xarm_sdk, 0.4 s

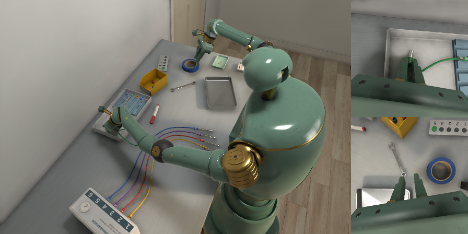R 553 -421 159, 32 28 -91, 66 -75 0, 22. L 774 149 24, 57 -5 -82, -9 -100 0, 10. Base. Camera 74 679 1054, 32 -56 -77, -87 -49 -1
right.set_servo_cartesian([553.4, -420.7, 159.2, 180.0, -25.1, 41.5])
right.set_gripper_position(169)
left.set_servo_cartesian([774.1, 149.1, 24.0, -179.7, -35.1, -5.6])
left.set_gripper_position(80)
base.move(0.0, 0.0, 0.0)

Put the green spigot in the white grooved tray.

right.set_servo_cartesian([553.3, -420.7, 159.1, 180.0, -25.1, 41.5])
left.set_servo_cartesian([773.4, 148.8, 24.2, -179.7, -35.1, -5.6])
left.set_gripper_position(0)
base.move(0.1, 0.1, 0.0)
